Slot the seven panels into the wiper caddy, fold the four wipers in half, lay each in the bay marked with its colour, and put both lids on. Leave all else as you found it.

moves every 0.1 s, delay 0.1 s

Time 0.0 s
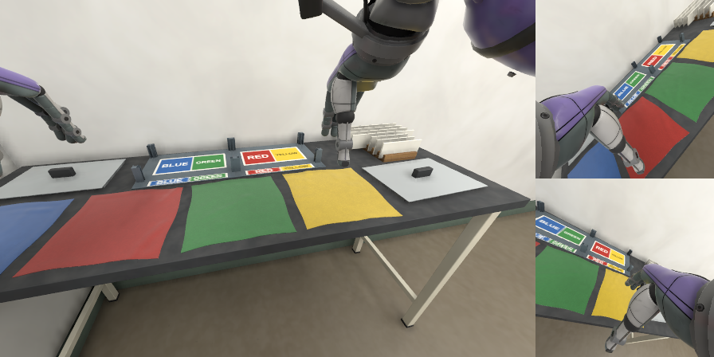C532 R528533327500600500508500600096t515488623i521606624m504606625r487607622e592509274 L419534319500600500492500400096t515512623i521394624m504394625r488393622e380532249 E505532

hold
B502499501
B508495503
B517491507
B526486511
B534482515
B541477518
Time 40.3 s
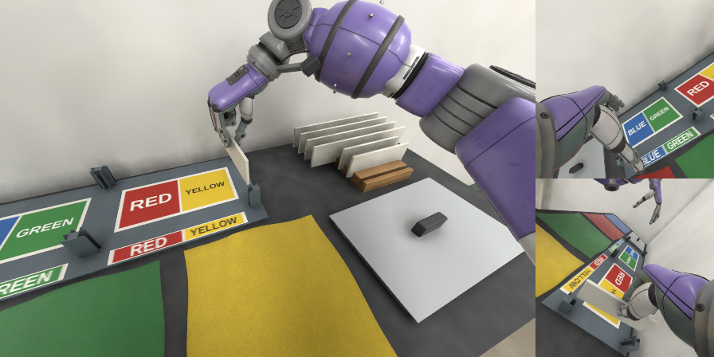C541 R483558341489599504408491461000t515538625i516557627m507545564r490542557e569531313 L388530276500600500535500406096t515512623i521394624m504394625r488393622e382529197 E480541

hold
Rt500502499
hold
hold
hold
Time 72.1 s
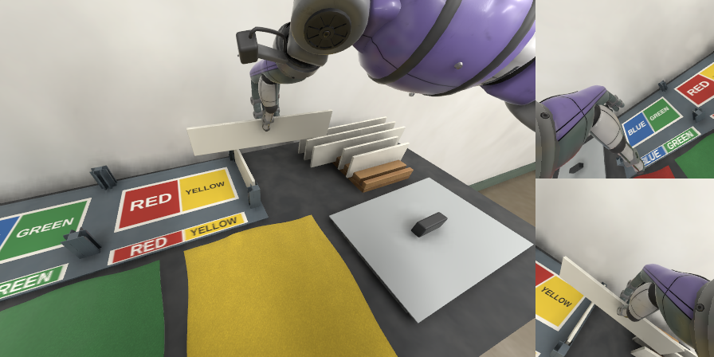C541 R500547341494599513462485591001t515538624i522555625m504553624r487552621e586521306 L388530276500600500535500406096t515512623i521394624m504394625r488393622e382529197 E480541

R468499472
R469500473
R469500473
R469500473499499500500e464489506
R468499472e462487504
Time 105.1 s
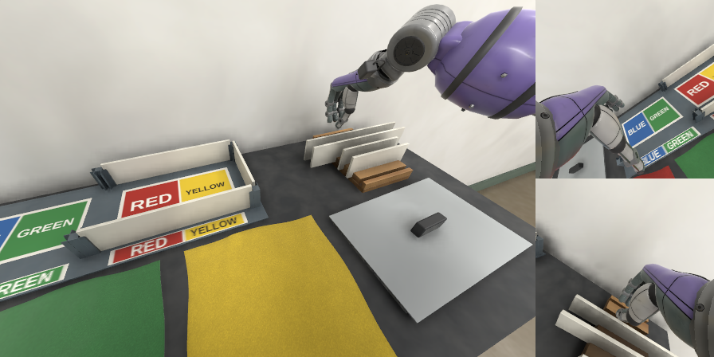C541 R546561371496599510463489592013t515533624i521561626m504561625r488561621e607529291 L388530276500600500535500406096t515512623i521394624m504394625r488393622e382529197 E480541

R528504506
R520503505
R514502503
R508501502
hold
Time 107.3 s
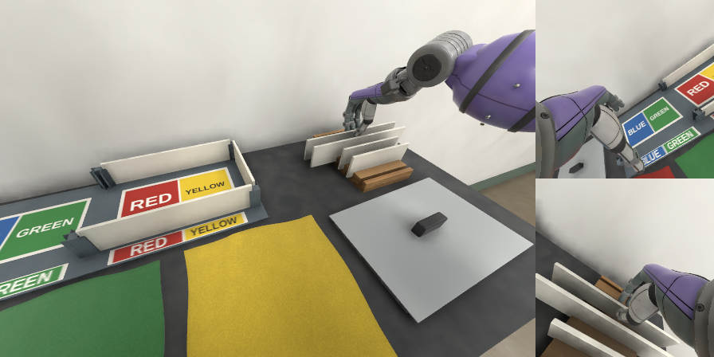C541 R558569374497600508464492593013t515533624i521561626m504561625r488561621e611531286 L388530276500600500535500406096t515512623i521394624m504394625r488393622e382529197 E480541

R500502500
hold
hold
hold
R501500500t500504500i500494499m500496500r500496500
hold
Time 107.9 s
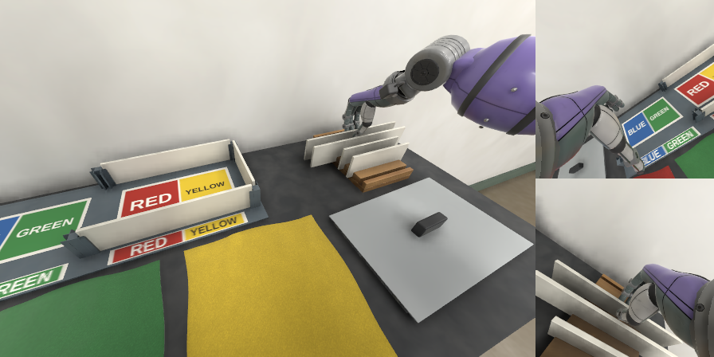C541 R558570373497600508464492593013t515533624i521561626m504561625r488561621e611531286 L388530276500600500535500406096t515512623i521394624m504394625r488393622e382529197 E480541

R501500500t500504500i500494500m500495500r500496500
Rt500504500i500496500m500495500r500496500
Rt500499500i500501500m500495500r500496500
Rm500495500r500496500
Rt501509497i499495498m500499499r500494500
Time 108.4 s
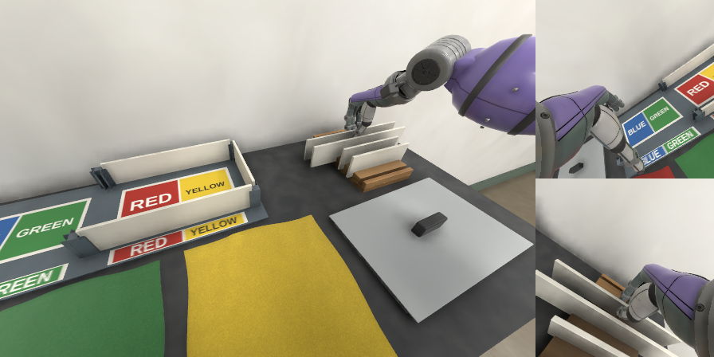C541 R558570373497600508464492593005t515535625i521555625m504554626r488554621e611531286 L388530276500600500535500406096t515512623i521394624m504394625r488393622e382529197 E480541

Rt502519494i499490497m500499498
Rt502525490i499487495m500497497r501497499
Rt502523491i499489496r501495498
Rm500496498r501494497
Rt502521492r501495497
hold
Rr501495498
hold
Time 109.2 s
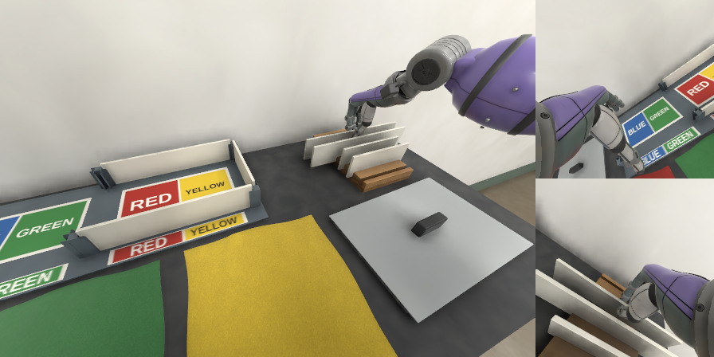C541 R558570373497600508463492593001t515537624i520553625m504554625r487553622e611531286 L388530276500600500535500406096t515512623i521394624m504394625r488393622e382529197 E480541

R500499500
R500496500
R500493500
R500490500
R500489500
R500488500
R500490500
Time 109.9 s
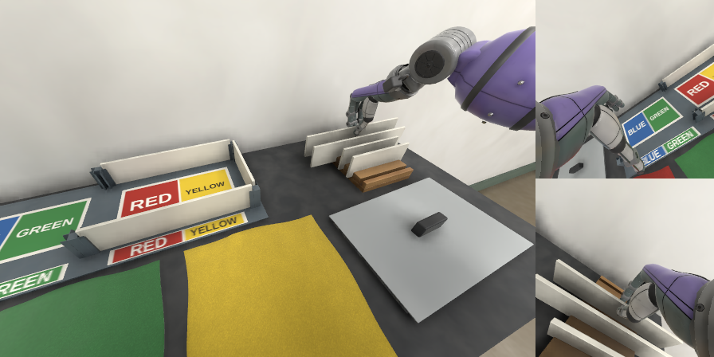C541 R558568373497600508463492593001t515537624i520553625m504554625r488553622e611531286 L388530276500600500535500406096t515512623i521394624m504394625r488393622e382529197 E480541

R500493500
Ri499486494
hold
hold
R500495500
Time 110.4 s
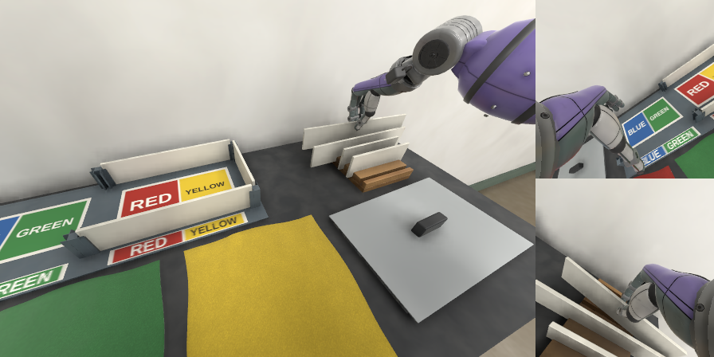C541 R558564373497600508464492593001t516538624i519554626m504553624r488550621e611530286 L388530276500600500535500406096t515512623i521394624m504394625r488393622e382529197 E480541

R500490500
R499483500t500520492m501498499r500498499
R499478499
R499471499
R497469499
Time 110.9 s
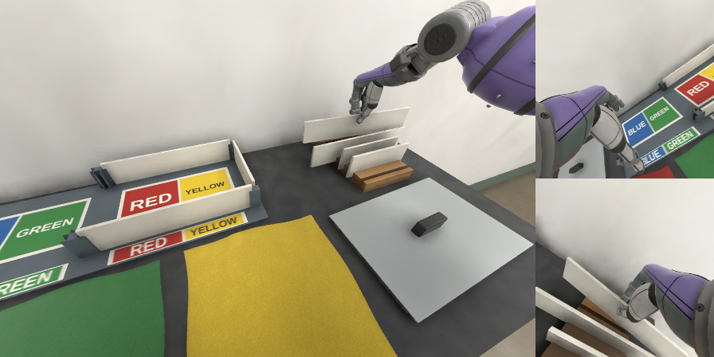C541 R558558373497600508464492593001t515538624i519554625m504553624r488550621e610529287 L388530276500600500535500406096t515512623i521394624m504394625r488393622e382529197 E480541

R486475497
R475486494
R465494491500499500500
R463499490501499500500e491495507
R461501489501499501500e490494509
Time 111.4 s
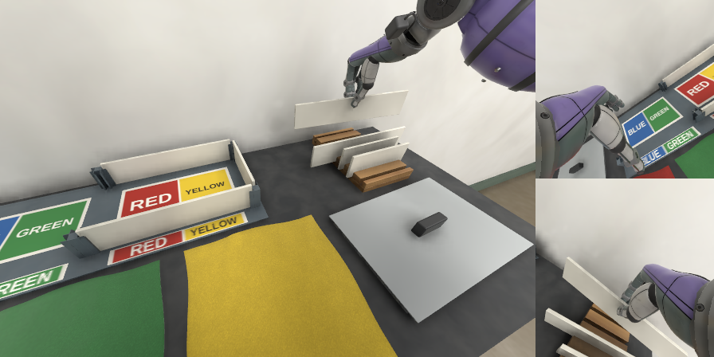C541 R549548371497600508463492593001t515538624i519554626m505553624r488550621e606526291 L388530276500600500535500406096t515512623i521394624m504394625r488393622e382529197 E480541

R461501490501499501500e489495510
R461501490t500520492i501485494m500498500e486495512
R460501490501499500500
R461500489501499501500
R461500489501499501500
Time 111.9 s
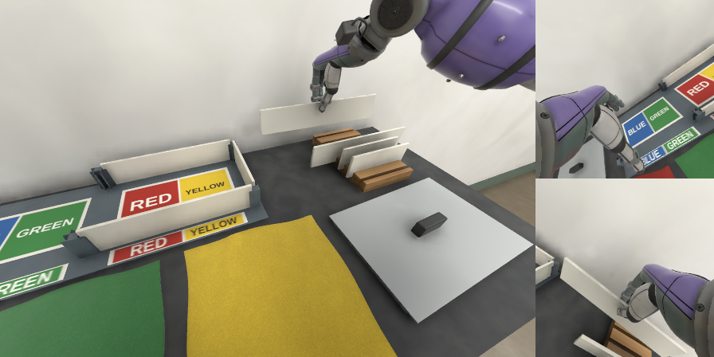C541 R529549366496599509462490592001t515538624i521554626m505553625r487551622e600523297 L388530276500600500535500406096t515512623i521394624m504394625r488393622e382529197 E480541

R461500490501499501500
R461501490
R461501490501499500500
R461500489501498500500e477493512
R461500490
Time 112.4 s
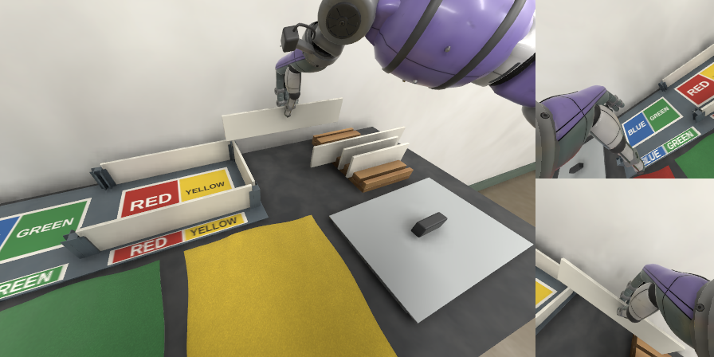C541 R511549361495599511461488591001t515538624i522553626m505553625r487551622e589522304 L388530276500600500535500406096t515512623i521394624m504394625r488393622e382529197 E480541

R461500490501499501500
R461501490501499501500
R462500490501499501500
R461500489e469494509
R461501490501499501500e469494508
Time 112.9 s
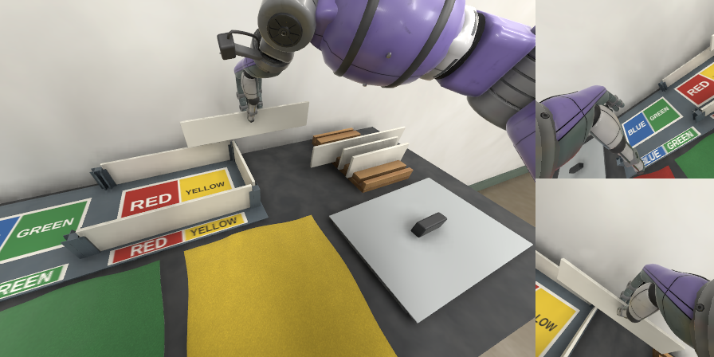C541 R489550355494599512459486590001t515538624i522553626m505553625r487551622e575520310 L388530276500600500535500406096t515512623i521394624m504394625r488393622e382529197 E480541

R461500490e467495507
R462501490501499500500e467497506
R462501489501499500500e467496504
R462500490
R462500490501499501500
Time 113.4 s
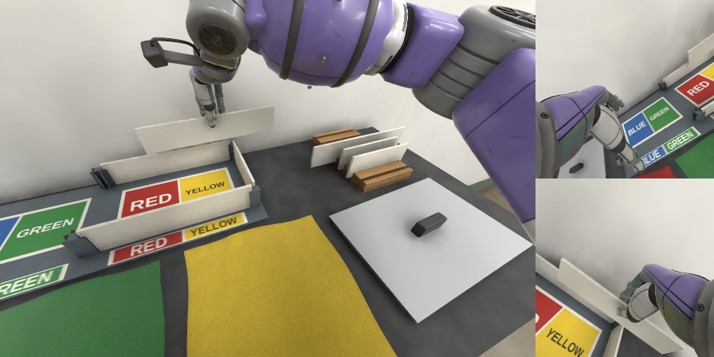C541 R471550350494599513458485589001t515538624i522553626m505553625r487551622e558517313 L388530276500600500535500406096t515512623i521394624m504394625r488393622e382529197 E480541

R464500490501499501500
R469501491501499501500
R475500493
R482500496e483498499
R488499497501500500500e489497498
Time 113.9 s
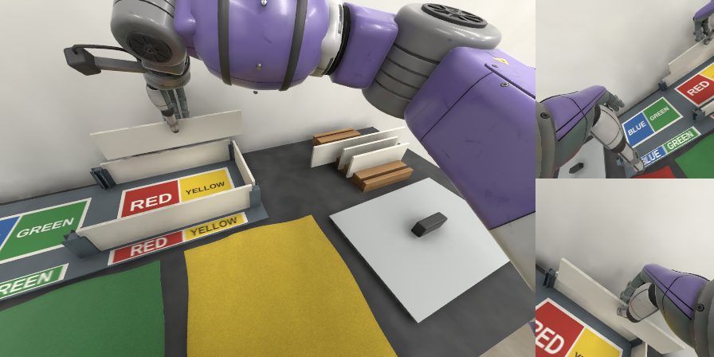C541 R453551346492599515457484589001t515538624i522553626m505553625r487551622e542517313 L388530276500600500535500406096t515512623i521394624m504394625r488393622e382529197 E480541

R494499498e495498499
Re498498499
hold
hold
hold
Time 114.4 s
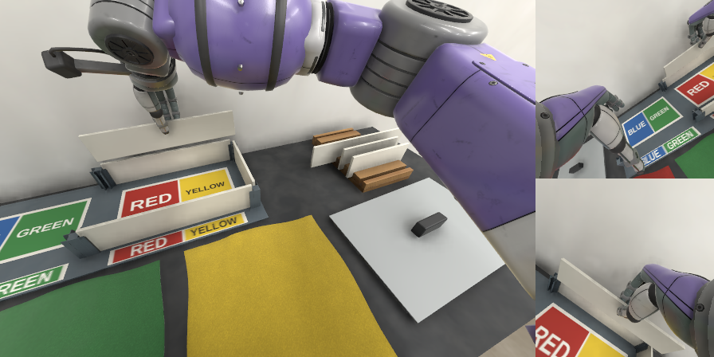C541 R449551344492599515456483588001t515538624i522553626m505553625r487551622e539516313 L388530276500600500535500406096t515512623i521394624m504394625r488393622e382529197 E480541

B500502500
B500506500
R499500500 B500510500
B500514500
B500519500
B500523500
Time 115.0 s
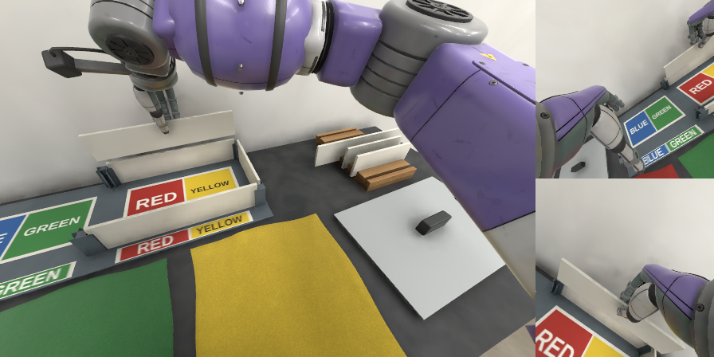C541 R449551344492599515456483588001t515537624i522553626m505553625r487551622e539516313 L388530276500600500535500406096t515512623i521394624m504394625r488393622e382529197 E480541

Rt499520492i498485493m500499499r501495498 B500526501
B500529501
B500532501
B500534500
B500536500
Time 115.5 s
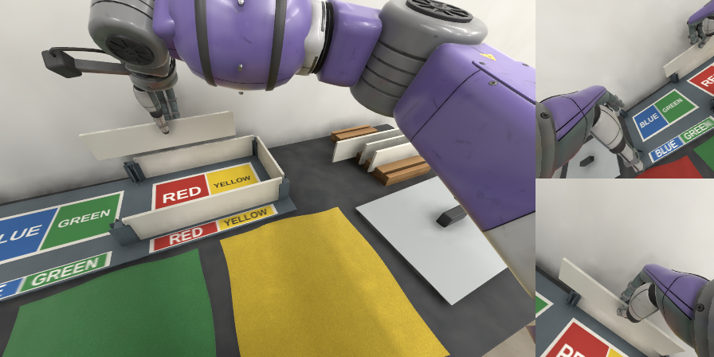C541 R449551344492599515456483588001t515537624i521553625m505553625r488551622e539516313 L388530276500600500535500406096t515512623i521394624m504394625r488393622e382529197 E480541

B499538500
B499539501
B500540501
B500540501
B500540500
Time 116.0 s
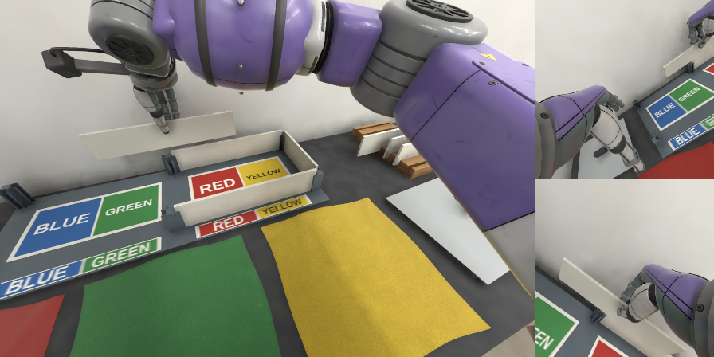C541 R449551345492599515456483588001t515537624i520553625m505553625r488551622e539516313 L388530276500600500535500406096t515512623i521394624m504394625r488393622e382529197 E480541

B500540500
B500538501
B500536501
B500534501
B500532500
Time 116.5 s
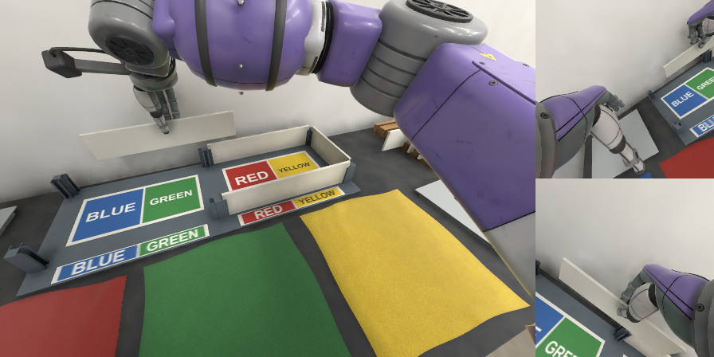C541 R449551344492599515456483588001t515537624i520553625m505553625r488551622e539516313 L388530276500600500535500406096t515512623i521394624m504394625r488393622e382529197 E480541

B500529500
B500526500
B500522501
B500519501
B500515500
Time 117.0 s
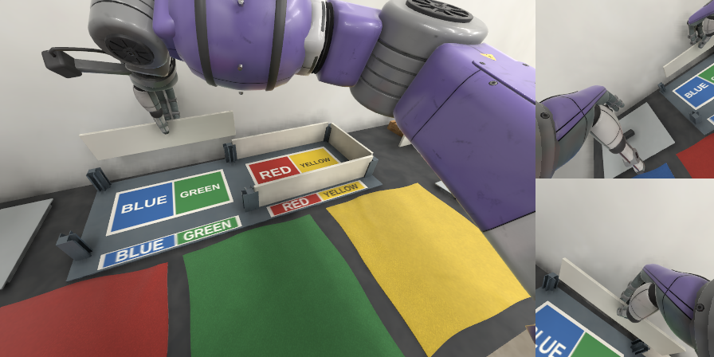C541 R449551345492599515457483588001t515537624i520553625m505553625r488551622e538516312 L388530276500600500535500406096t515512623i521394624m504394625r488393622e381529197 E480541

B500511500
B500506500
hold
Rt499519492m499500500
hold
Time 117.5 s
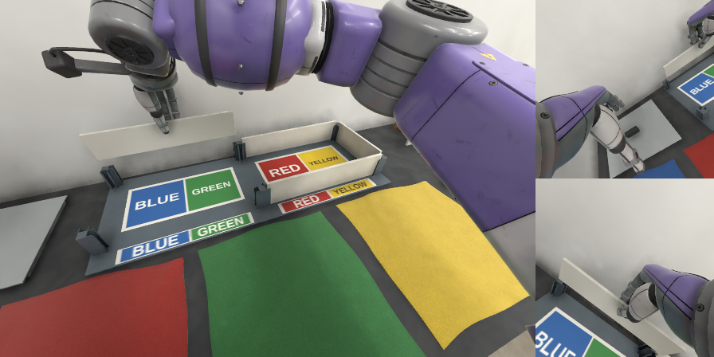C541 R449551345492599515457483588001t515537624i520553625m505553625r488551622e539516313 L388530276500600500535500406096t515512623i521394624m504394625r488393622e382529197 E480541

hold
hold
R500501501
R499502503
R498505505
R498506506501499499500
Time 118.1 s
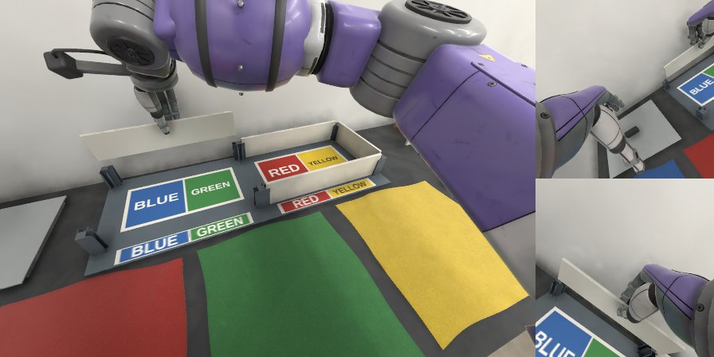C541 R449551345492599515457483588001t515537624i520553625m504554625r488551622e539516313 L388530276500600500535500406096t515512623i521394624m504394625r488393622e382529197 E480541

R498507507
R498507508
R498509507501500500500
R498509504
R499507502
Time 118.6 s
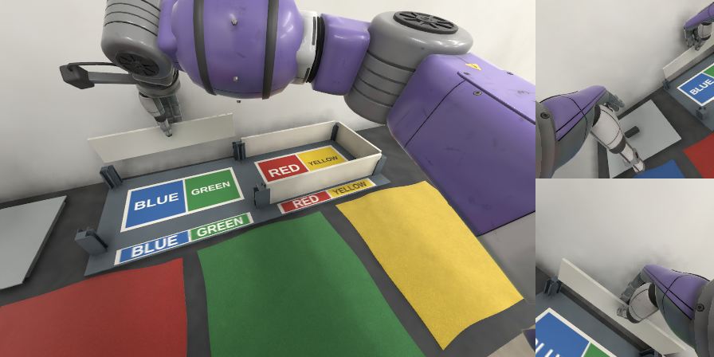C541 R448554348493598516456483588001t515537624i520553625m504554625r488551622e538519313 L388530276500600500535500406096t515512623i521394624m504394625r488393622e382529197 E480541

R500504501
R500502500
hold
R500500499500499500500
hold
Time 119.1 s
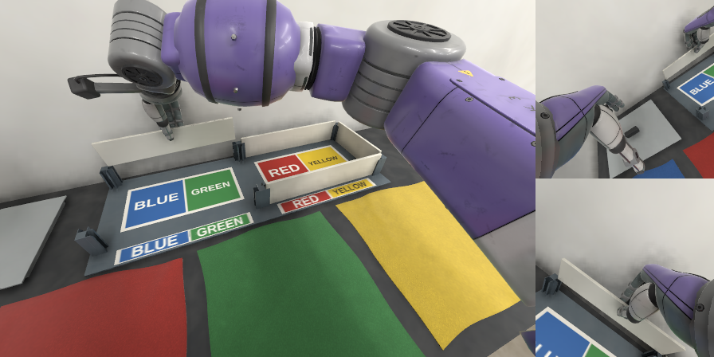C541 R447557349493598517456482588001t515537624i520553625m504554625r488551622e537520313 L388530276500600500535500406096t515512623i521394624m504394625r488393622e382529197 E480541

R500499500t499519493m501495498
hold
hold
hold
R500500500501501500500t499521492m500498498
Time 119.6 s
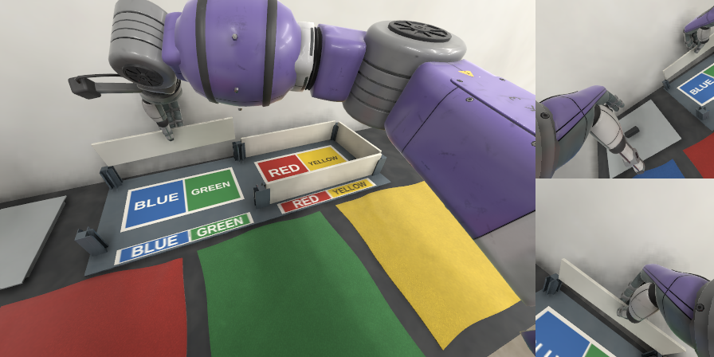C541 R447557349493598517455482587001t515536624i520553625m504552625r488550621e538520313 L388530276500600500535500406096t515512623i521394624m504394625r488393622e382529197 E480541

hold
hold
R500502500
R500504500
R499506500
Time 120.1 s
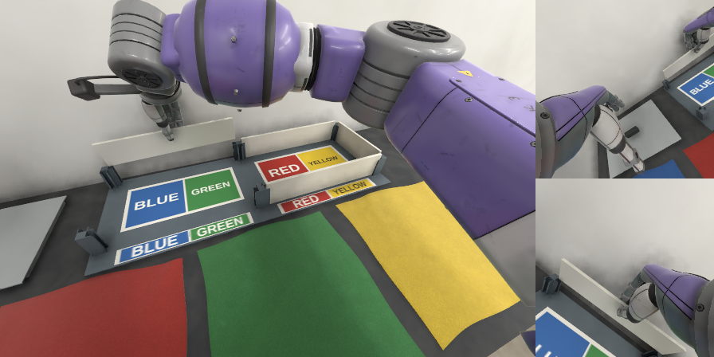C541 R447558349493598518456481588001t515537624i520553625m504552624r488550621e537520313 L388530276500600500535500406096t515512623i521394624m504394625r488393622e382529197 E480541

R499505500
R499504500
R499503499500500501500
R500503500499500502500
R501504500
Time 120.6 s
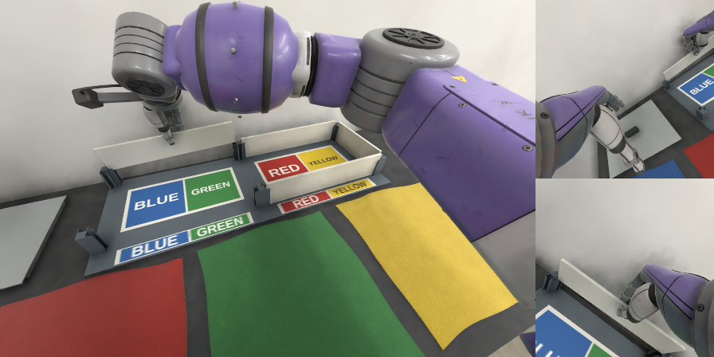C541 R447560349493598518456481588001t515537624i520552625m504552624r488550622e537522313 L388530276500600500535500406096t515512623i521394624m504394625r488393622e382529197 E480541

R501504500499500501500
R501504500500500501500t500520492m500498499
R501502501
R501502501
hold
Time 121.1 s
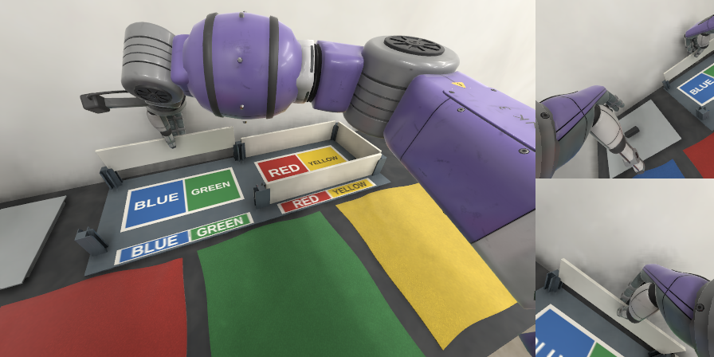C541 R447562349491598517456481588001t515537624i520552625m504552624r488550622e539524314 L388530276500600500535500406096t515512623i521394624m504394625r488393622e382529197 E480541

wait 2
Rm500499500
R500500500
R500501500
R500503500
R500504500501500501500
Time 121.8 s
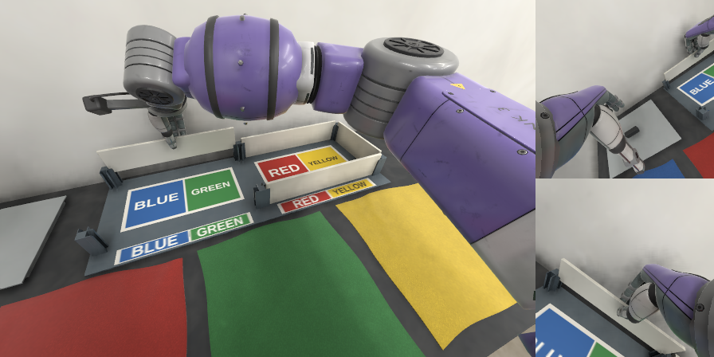C541 R447563349491598517456481588001t515537624i520553625m504553624r488550622e539524314 L388530276500600500535500406096t515512623i521394624m504394625r488393622e382529197 E480541

R500505501e502499500
R500506501501501501500
R499505501
R499506500501500500500
R500506500
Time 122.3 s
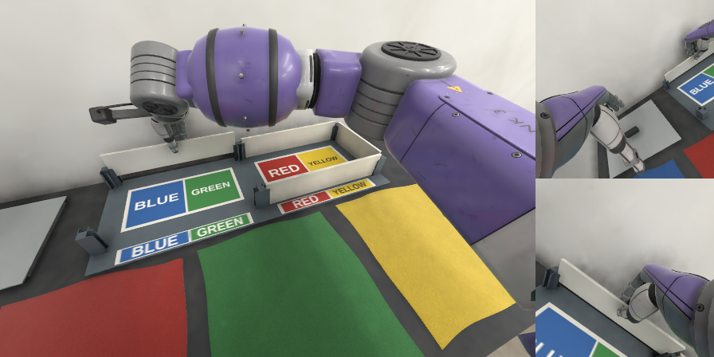C541 R447566350489598518457479588001t515537624i520553625m504553625r488551622e539525314 L388530276500600500535500406096t515512623i521394624m504394625r488393622e382529197 E480541

R500506500501500501500
R500506501501500501500
R500507501
R500506501501500500500
R500506500
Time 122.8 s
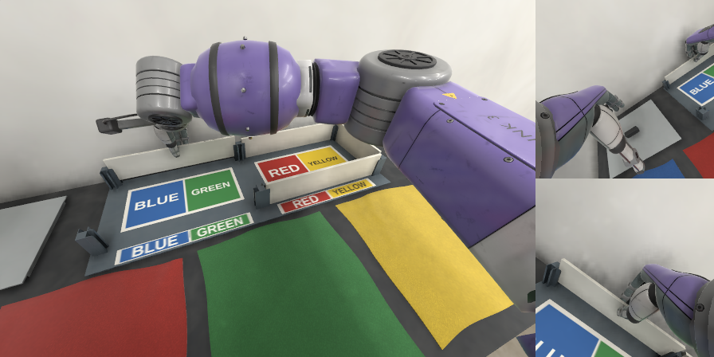C541 R447569350489597519457478587001t515537624i520553625m504553625r488551622e539527314 L388530276500600500535500406096t515512623i521394624m504394625r488393622e382529197 E480541

R500505500502500501500
R500506500t501519493r501495497
R500505501
R499504501
R499502500
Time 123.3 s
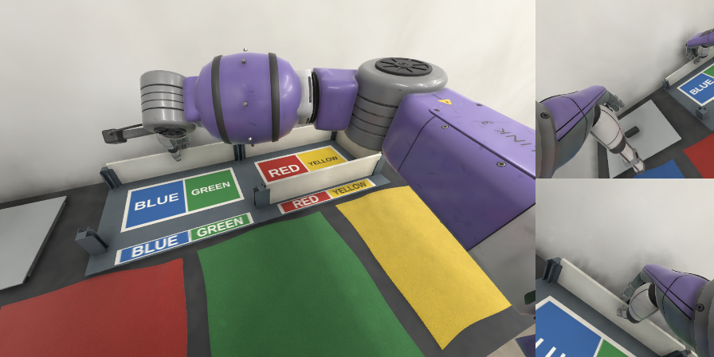C541 R447572350488597521457476587001t515537624i520553625m504553625r488551621e540529315 L388530276500600500535500406096t515512623i521394624m504394625r488393622e382529197 E480541

R500502500
R500502500
hold
hold
R500500500
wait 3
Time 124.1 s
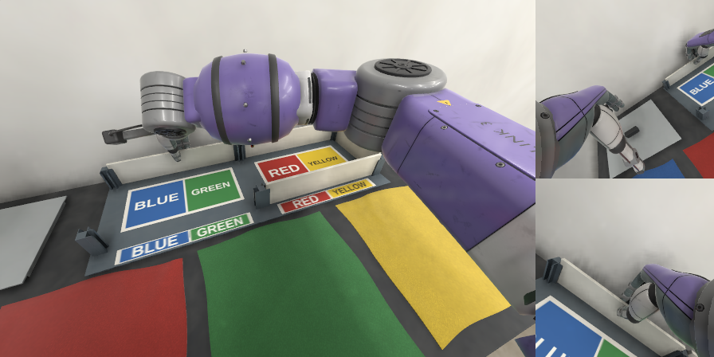C541 R447572350488597521457476587001t515537624i520553625m504553625r488551621e540529315 L388530276500600500535500406096t515512623i521394624m504394625r488393622e382529197 E480541

R500500500
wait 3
Rt500517494i499487494m500499500r501496498
Rt500508498i500494498r500498499
Rt500499500i501500500m500500499r500501500
Rt500499500i501501500m500501500
Rt500498500i500501500m500502500r500502500
Rt500498500i499502500m500503500r500502500
Rt500497500i499504500m500504500r500504500
hold
Rt500499500i500504500m500503501r500504500
Rt500501500i501502500r500505500
